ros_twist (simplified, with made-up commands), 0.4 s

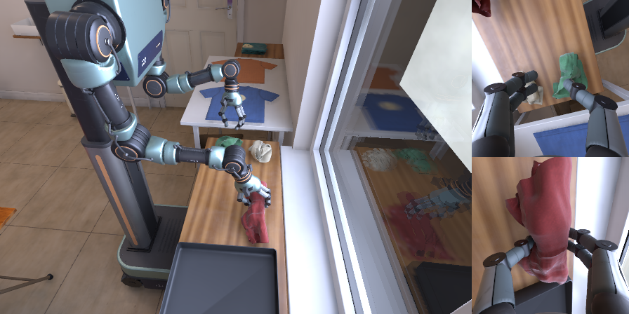R 484 -172 73, 37 5 -93, 93 -4 37, 44, tips 0 -32 146, 12 30 147, -12 30 147. L 359 163 182, 4 -24 -97, -91 40 -13, 40, tips 0 29 145, 12 -28 146, -12 -28 147. Base. Camera 447 -802 846, -5 75 -66, 100 8 1

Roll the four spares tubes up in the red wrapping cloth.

right_twist: {linear: {x: 0.034, y: 0.002, z: 0.010}, angular: {x: -0.02, y: -0.18, z: 0.02}}
right_gripper: {position: 0.030}
right_thumb: {thumb_x: 0.000, thumb_y: 0.000, thumb_z: 0.000}
right_index: {index_x: 0.000, index_y: 0.000, index_z: 0.000}
right_middle: {middle_x: 0.000, middle_y: 0.000, middle_z: 0.000}
left_twist: {linear: {x: 0.000, y: 0.000, z: 0.000}, angular: {x: 0.00, y: 0.00, z: 0.00}}
left_gripper: {position: 0.040}
left_thumb: {thumb_x: 0.000, thumb_y: 0.000, thumb_z: 0.000}
left_index: {index_x: 0.000, index_y: 0.000, index_z: 0.000}
left_middle: {middle_x: 0.000, middle_y: 0.000, middle_z: 0.000}
cmd_vel: {linear: {x: 0.000, y: 0.000}, angular: {z: 0.000}}
